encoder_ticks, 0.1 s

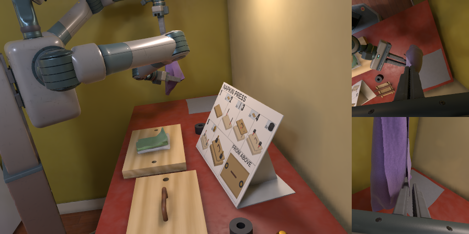R joints 91 0 -112 99 -161 82 -70, 714 147 203, 90 16 -41, 17 -99 0, 11. L joints 125 23 -117 69 123 -91 173, 699 197 427, 0 0 -100, 71 70 0, 2. Torso joints 749. Base. Camera -67 -1121 565, 47 81 -36, 83 -54 -14
3081,2045,775,3178,222,2976,1253,11,3468,2315,715,2833,3452,1011,4017,2,749,0,0,2048

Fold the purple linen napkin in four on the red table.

3080,2040,776,3174,223,2977,1253,11,3468,2315,715,2833,3452,1011,4018,0,749,0,0,2048
